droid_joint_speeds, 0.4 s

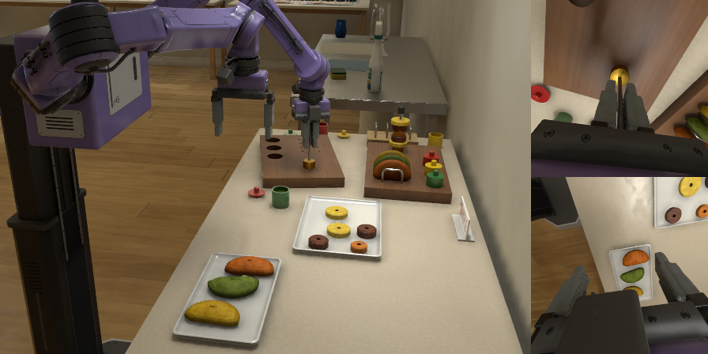R joints 127 45 66 112 -33 -101 2, 445 -154 263, 0 0 -100, 100 0 0, 94. L joints 133 10 9 92 -6 -50 -42, 546 242 105, 0 0 -100, 93 36 0, 14. Torso joints 810. Base. Camera 692 -1301 649, -16 91 -39, 98 17 1

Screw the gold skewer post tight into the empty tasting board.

[0.00, 0.00, 0.00, 0.00, 0.00, 0.00, 0.00, 0.00, 0.02, -0.38, -0.32, 0.00, 0.72, 0.04, 1.54, 0.86, 0.000, 0.000, 0.000, 0.000]
